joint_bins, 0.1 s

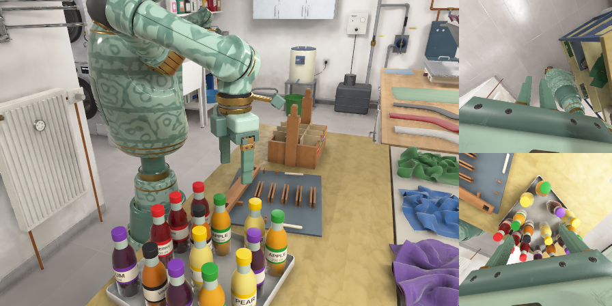R joints 53 135 -81 95 -86 81 -68, 73 -690 1132, -1 -1 -100, 3 -100 1, 90. L joints 88 78 -70 94 137 -131 65, 414 495 1159, 0 0 -100, 3 -100 0, 16. Torso joints 417. Base. Camera -159 -1238 1440, 34 84 -42, 92 -38 -2

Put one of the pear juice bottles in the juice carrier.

128 128 128 128 128 128 128 209 128 128 128 128 128 128 128 38 128 129 129 129
